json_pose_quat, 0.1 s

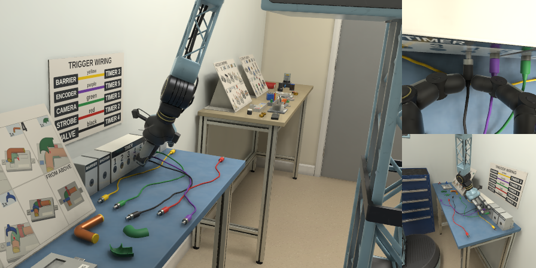R 605 -322 902, 43 -22 -87, -4 -97 22, 7, tips 0 -17 158, 30 126 156, 0 13 161, -30 126 155. Camera 48 921 1350, 28 -93 -25, -95 -30 6
{"arm": {"position": [0.605, -0.322, 0.902], "rotation": [0.114, 0.968, 0.006, 0.222], "gripper": 0.007, "thumb": [0.000, -0.017, 0.158], "index": [0.030, 0.126, 0.156], "middle": [0.000, 0.013, 0.161], "ring": [-0.030, 0.126, 0.155]}}

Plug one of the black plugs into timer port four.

{"arm": {"position": [0.610, -0.322, 0.902], "rotation": [0.116, 0.963, 0.008, 0.242], "gripper": 0.000, "thumb": [0.000, -0.005, 0.151], "middle": [0.000, -0.006, 0.149]}}
